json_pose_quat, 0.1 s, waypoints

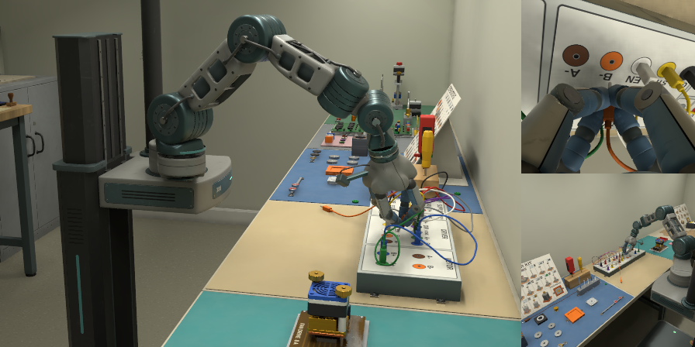R 618 -162 86, 23 32 -92, 41 83 39, 6, tips 0 -7 158, 10 0 159, 0 18 157, -17 0 157. Base. Camera 617 -1551 525, -21 95 -24, 98 22 1
{"arm": {"position": [0.618, -0.162, 0.086], "rotation": [0.074, 0.229, 0.953, 0.186], "gripper": 0.006, "thumb": [0.000, -0.007, 0.158], "index": [0.010, 0.000, 0.159], "middle": [0.000, 0.018, 0.157], "ring": [-0.017, 0.000, 0.157]}, "base": [0.000, 0.000, 0.000]}

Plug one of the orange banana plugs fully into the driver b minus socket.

{"arm": {"position": [0.605, -0.157, 0.093], "rotation": [0.126, 0.323, 0.931, 0.111], "gripper": 0.000, "thumb": [0.000, 0.015, 0.144], "index": [-0.024, 0.000, 0.135], "middle": [0.000, -0.010, 0.139], "ring": [0.011, 0.000, 0.139]}}
